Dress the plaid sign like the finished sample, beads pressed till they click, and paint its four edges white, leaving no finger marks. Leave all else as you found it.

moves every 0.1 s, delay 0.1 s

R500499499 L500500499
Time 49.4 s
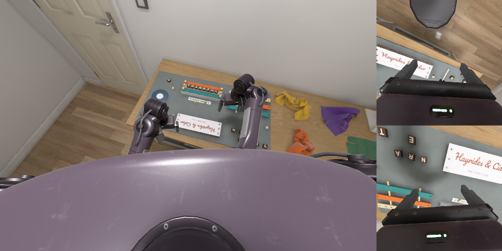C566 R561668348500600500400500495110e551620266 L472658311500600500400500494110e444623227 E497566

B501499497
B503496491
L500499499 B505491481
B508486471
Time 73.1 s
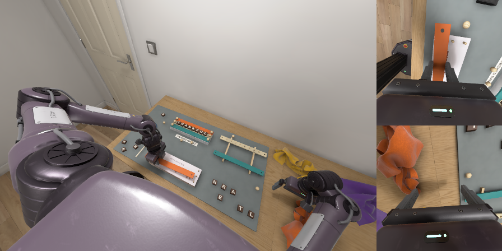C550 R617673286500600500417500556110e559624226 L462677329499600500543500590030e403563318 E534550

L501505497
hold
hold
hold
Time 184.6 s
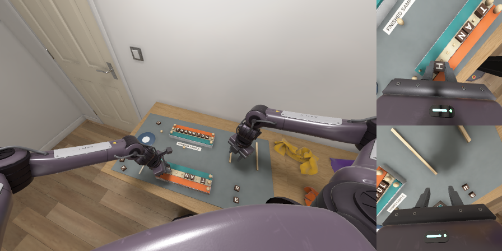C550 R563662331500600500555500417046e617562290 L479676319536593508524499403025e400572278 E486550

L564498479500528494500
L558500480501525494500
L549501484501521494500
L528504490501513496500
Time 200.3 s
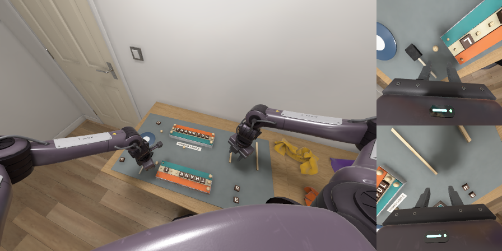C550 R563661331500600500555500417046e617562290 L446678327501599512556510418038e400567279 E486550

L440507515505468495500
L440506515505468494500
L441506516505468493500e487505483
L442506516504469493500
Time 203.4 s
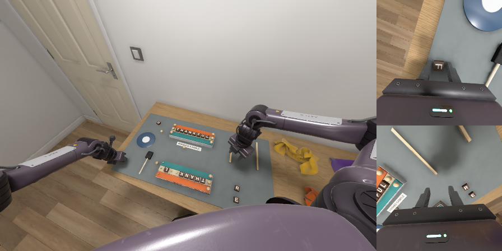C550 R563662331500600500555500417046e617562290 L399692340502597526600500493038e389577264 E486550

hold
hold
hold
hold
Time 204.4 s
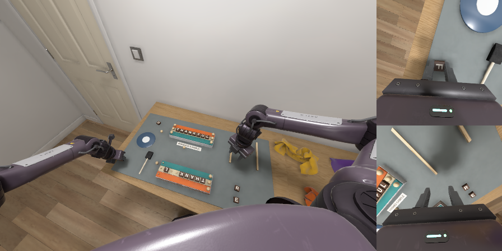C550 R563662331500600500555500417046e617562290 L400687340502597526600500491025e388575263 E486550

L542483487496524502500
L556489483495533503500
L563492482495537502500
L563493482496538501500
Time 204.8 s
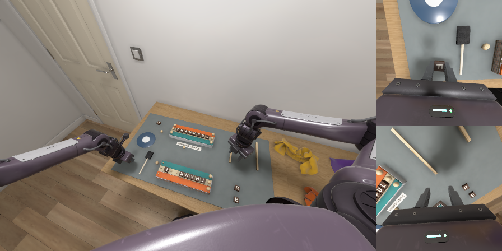C550 R563662331500600500555500417046e617562290 L421681334507598518588502452025e387570265 E486550

L563493481497538500500e519492523
L563493480498538499500e523491526
L562493481498538498500e526495525
L562494481499537497500
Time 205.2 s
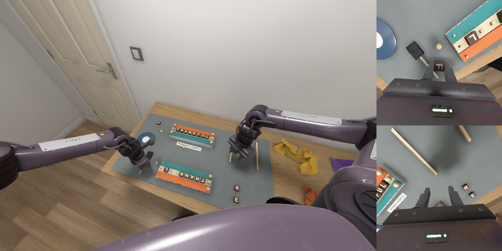C550 R563662331500600500555500417046e617562290 L448678326515599507546500411025e395566275 E486550

L563494482500537496500
L561495481500537495500
L554498483501533495500
L545501486501527495500
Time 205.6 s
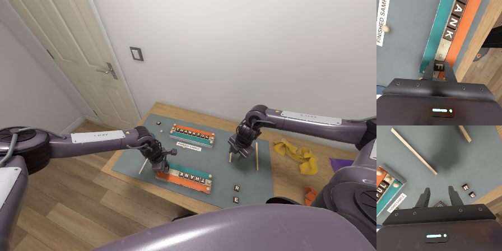C550 R563662331500600500555500417046e616562290 L475676319522598496491498400025e408566285 E486550

L527504491501515496500
L509505496500505498500
L500504498
hold
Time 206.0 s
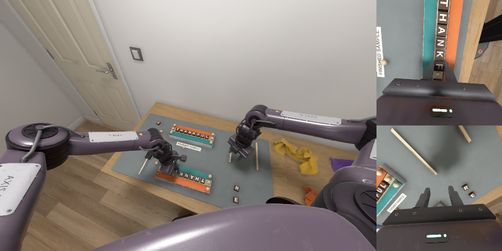C550 R563662331500600500555500417046e616562290 L485678316525597492472500404025e416567289 E486550

hold
hold
hold
hold
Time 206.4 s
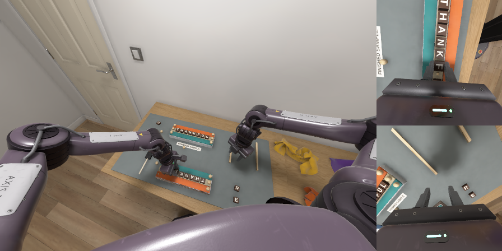C550 R563662331500600500555500417046e616562290 L485678316525597492472500404025e416567289 E486550

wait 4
L498499499
hold
hold
hold
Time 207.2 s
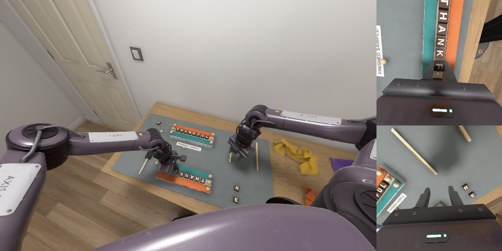C550 R563662331500600500555500417046e616562290 L485678316525597492472500404025e416567289 E486550

L500501499
L500503499
L499505498
L499505498
L499505499
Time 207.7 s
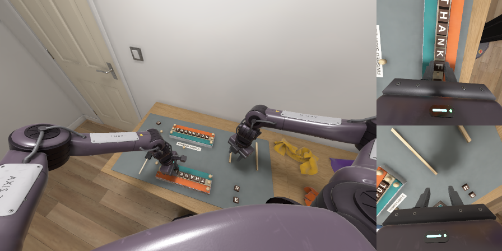C550 R563662331500600500555500417046e616562290 L485680316525597492472500404025e416568289 E486550

L499505499
L500505499
L500505499
L499504499
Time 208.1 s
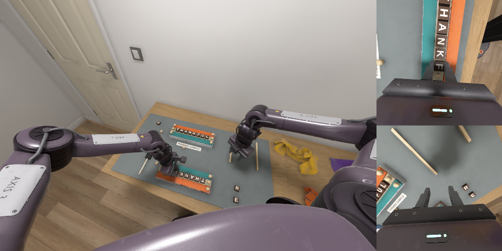C550 R563662331500600500555500417046e616562290 L485682316525597492472500404025e417570289 E486550

hold
hold
L499500499501500500510
L499500499501500500506
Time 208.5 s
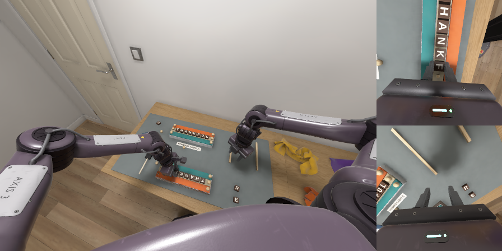C550 R563662331500600500555500417046e616562290 L485683316525597492472500404025e417570289 E486550

L499500499500500500500
hold
hold
hold
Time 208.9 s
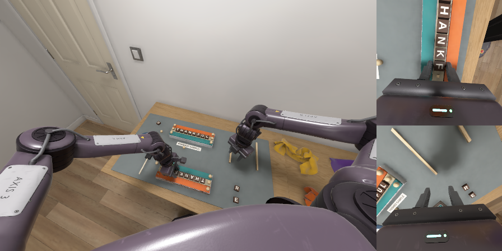C550 R563662331500600500555500417046e616562290 L485684316525597493472500404031e417570288 E486550

hold
hold
L500490499
L498480499
L492476503501500502500
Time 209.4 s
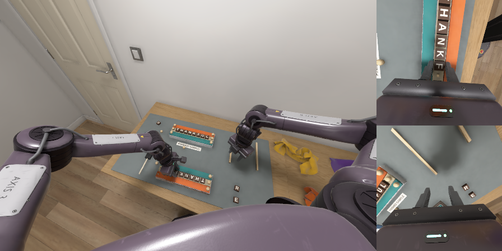C550 R563662331500600500555500417046e616562290 L485681316525597493472500404031e417570288 E486550

L483479507501500504500
L469490516502501507500
L455504523503501510500
L449513527503500511500
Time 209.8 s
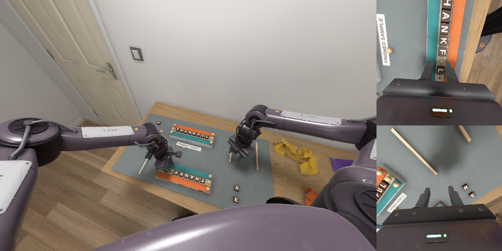C550 R563662331500600500555500417046e616562290 L475675322517598495471500404031e414563289 E486550

L451517526503500511500
L461521520503501509500
L472522514503501507500
L484516507
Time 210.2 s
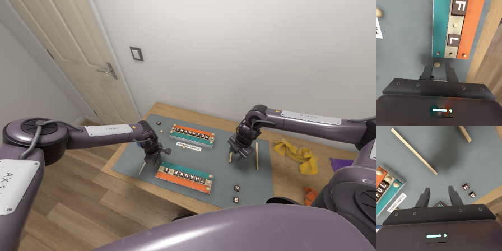C550 R563662331500600500555500417046e616562290 L456683332502600499470500404031e417564289 E486550

L494508501
L499503499
hold
hold
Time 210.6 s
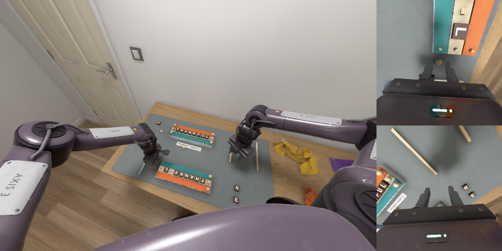C550 R563662331500600500555500417046e616562290 L454687334500600500470500405031e418567290 E486550

L499499499
L499500499
L499506499
L499513499
L499514499
L499510500
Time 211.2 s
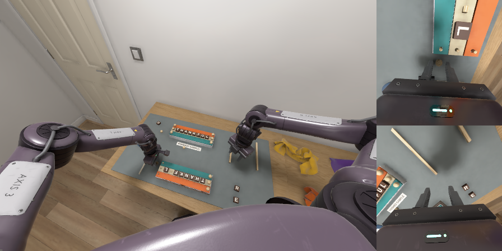C550 R563662331500600500555500417046e616562290 L453690334500600500470500405031e420569290 E486550

L499505499
hold
hold
L500499498500500500469
hold
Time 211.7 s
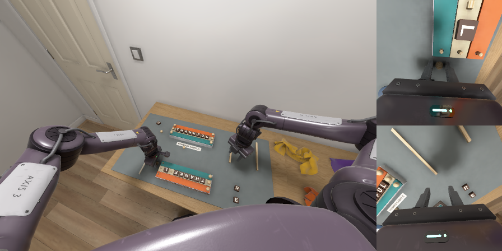C550 R563662331500600500555500417046e616562290 L453693334500600500470500405031e421571290 E486550

hold
hold
L499499499
hold
hold
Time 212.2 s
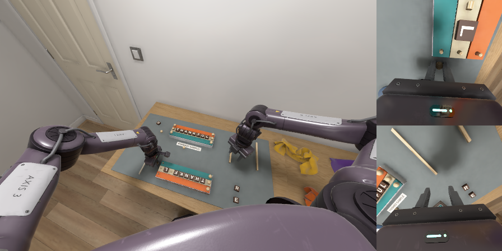C550 R563662331500600500555500417046e616562290 L453693334500600500470500405018e421571290 E486550

hold
L499491499
L500482498
L505472491
L512466482
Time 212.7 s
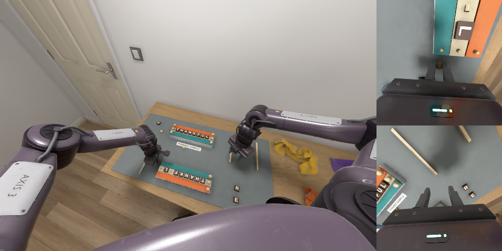C550 R563662331500600500555500417046e616562290 L453689334500600500470500405018e419568290 E486550

L517467475500499500500
L519475472
L513489481
L504501492
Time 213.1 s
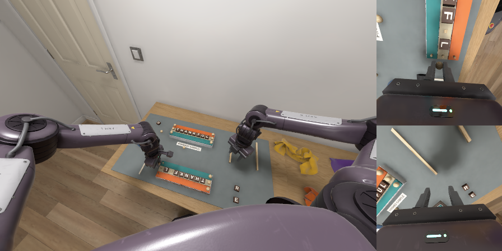C550 R563662331500600500555500417046e616562290 L460676325500600501471501404018e414559289 E486550

L501504498
hold
hold
hold
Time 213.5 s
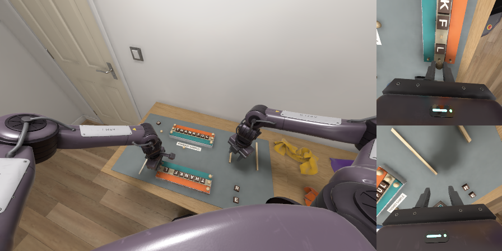C550 R563662331500600500555500417046e616562290 L462676323500600500471500404018e414560289 E486550

hold
hold
hold
L500506499
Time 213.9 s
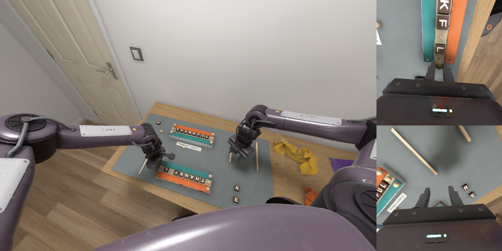C550 R563662331500600500555500417046e616562290 L462676323500600500471500404018e414560289 E486550

L500512498
L500512498
L500509498
L499508498
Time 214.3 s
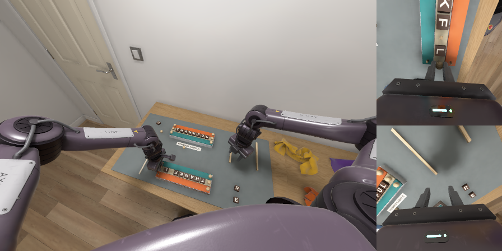C550 R563662331500600500555500417046e616562290 L462680323500600500471500404018e416563289 E486550

L499507499
L499504499
hold
hold
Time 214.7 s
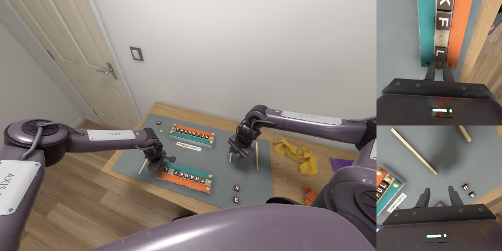C550 R563662331500600500555500417046e616562290 L462684323500600500471500404018e416565289 E486550

L499500499500500500510
L499500499500500500506
hold
hold
hold
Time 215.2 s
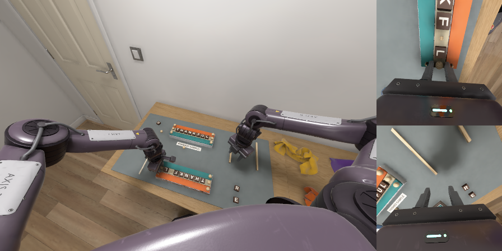C550 R563662331500600500555500417046e616562290 L462684323500600500471500404025e416565289 E486550

hold
L500497498
L500487498
L499479499
hold
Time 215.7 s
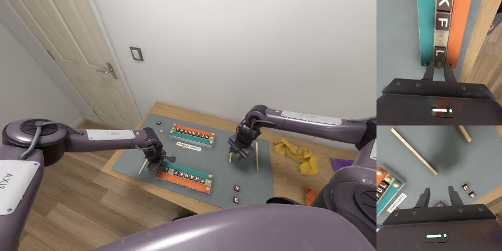C550 R563662331500600500555500417046e616562290 L462681322500600500471500404024e416563289 E486550

L499499498
hold
hold
hold
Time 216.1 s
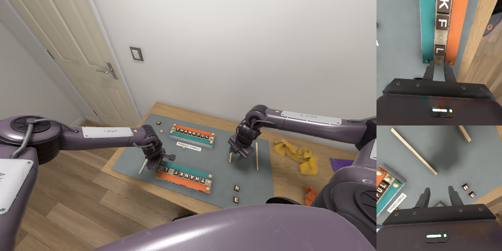C550 R563662331500600500555500417046e616562290 L462679323500600500471500404024e415561289 E486550

L499499499500500500483
hold
hold
hold
hold
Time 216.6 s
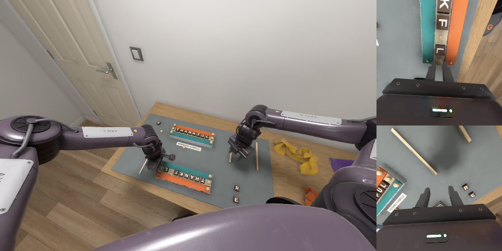C550 R563662331500600500555500417046e616562290 L462679323500600500471500404008e415561289 E486550

hold
L499502499
L499507498
L500510498
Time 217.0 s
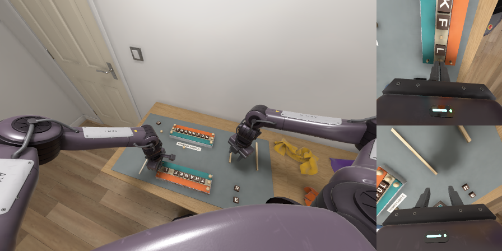C550 R563662331500600500555500417046e616562290 L462679323500600500471500404003e415562289 E486550

L500510498
L499511498
hold
hold
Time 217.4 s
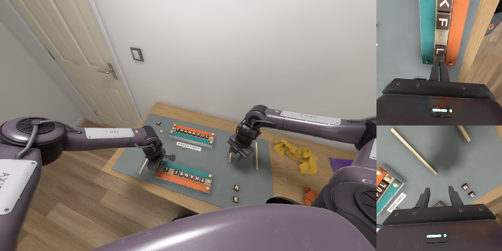C550 R563662332500600500555500417046e616562292 L462680324500600501471500404003e416563291 E486550

L499500498
L499488498
L500473499
L500465498501500500540
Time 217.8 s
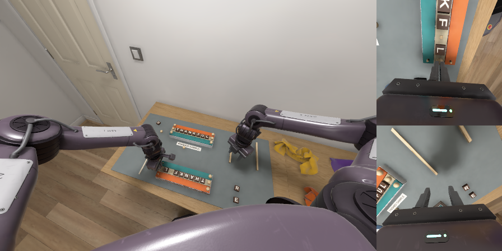C551 R563662331500600500555499417046e616562290 L462677322500600500471500404003e415561288 E486550

L500476497500500500540
L499491497500500500540
L499498499500500500540
L499500500500500500537
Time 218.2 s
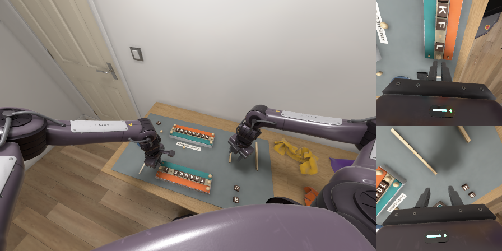C550 R563662331500600500555500417046e616562290 L462669323500600500471500404017e412555289 E486550

hold
hold
L500499498
hold
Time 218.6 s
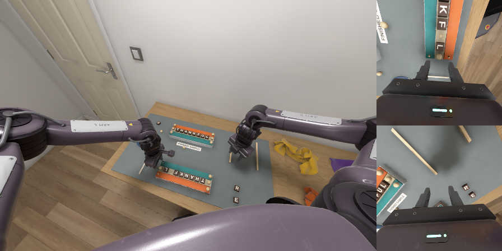C550 R563662331500600500555500417046e616562290 L462669322500600500471500404047e412555288 E486550

hold
hold
B501502496
B503508485
B507516468
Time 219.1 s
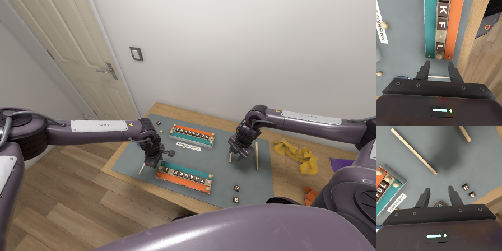C550 R563662331500600500555500417046e616562290 L462669323500600500471500404047e412555288 E486550

B511523453
B515529442
B517533436
B517534433
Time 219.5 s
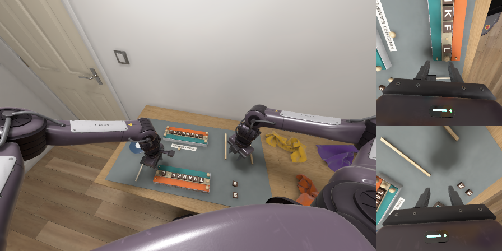C550 R562662331500600500555500417046e615562291 L461669323500600500471500404047e411555289 E486550

B516533434
B515529440
B512524450
B508517464
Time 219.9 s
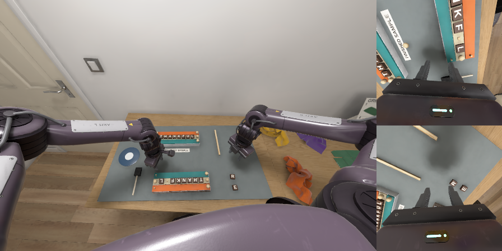C550 R563662331501600500555500417046e617562290 L462669323500600500471500404047e413555288 E486550

B504510480
B502505491
B500507486
B500516471
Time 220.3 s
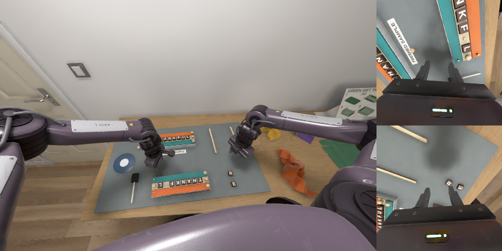C550 R563662331500600500555500417046e617562290 L462669322500600500471500404047e413555288 E486550

B501525455
B502532443
B502536436
B502538432
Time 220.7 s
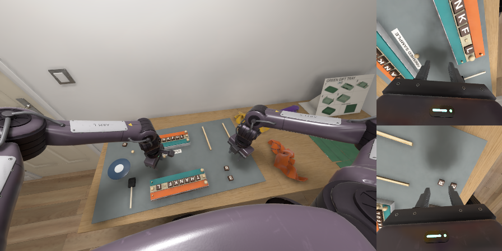C550 R562662331500600500555500417046e615562290 L461669322500600500471500404047e411555288 E486550

B502537433
B502533439
B502527449
B501520463
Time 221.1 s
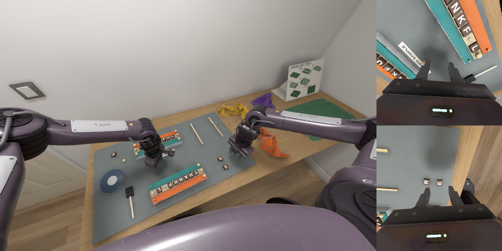C550 R563662331500600500555500417046e617562291 L462669323500600500471500404047e413555289 E486550

B500512478
hold
hold
hold
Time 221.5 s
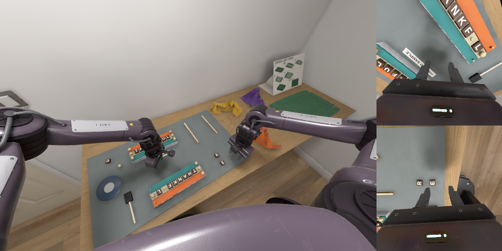C550 R563662331500600500555500417046e617562290 L462669323500600500471500404047e413555289 E486550

hold
hold
hold
hold
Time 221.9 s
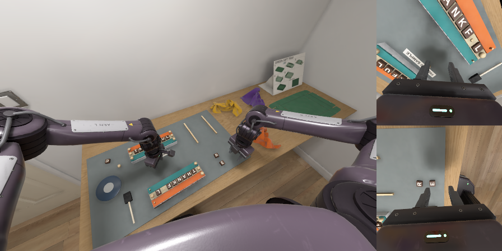C550 R563662331500600500555500417046e616562290 L462669323500600500471500404047e412555288 E486550

hold
hold
L487502501501491500491
L471505504503480500500
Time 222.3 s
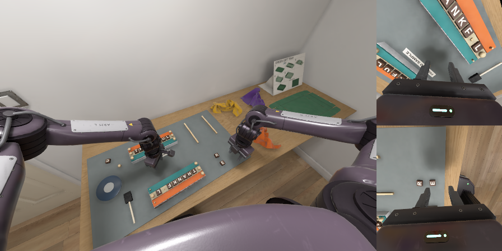C550 R563662331500600500555500417046e616562290 L462669323500600500471500404047e412555288 E486550

L454508507504469500500
L442509509505461499500
L437510510506458498500
L438511510506457498500
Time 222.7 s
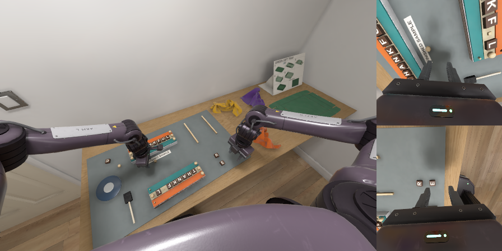C550 R563662331500600500555500417046e616562290 L444672326499600505515505401038e400558281 E486550

L439511511506457497500
L439510511507458496500
L439510510507458495500
L438510510507458495500
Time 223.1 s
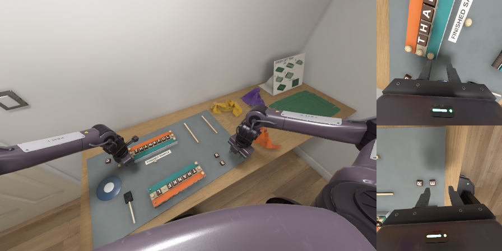C550 R563662331500600500555500417046e617562290 L417677331498599513572511432038e389564269 E486550

L439510511507458494500
L440510510507459493500
L447510509507463493500
L456510507506470494500
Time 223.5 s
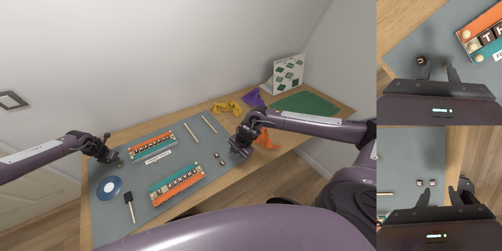C550 R563662331500600500555500417046e617562290 L390682336496598521599506491038e385570261 E486550

L475508504504483497500
L492505501502494499500
hold
hold
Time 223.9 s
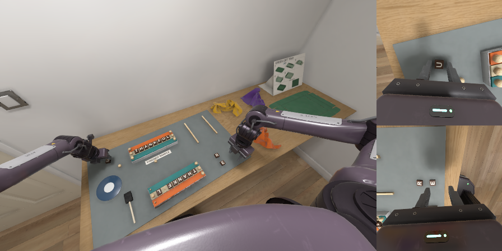C550 R563662331500600500555500417046e617562290 L377686339495597525598500521038e385574260 E486550

L501499499
hold
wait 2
L501499499
L502499499
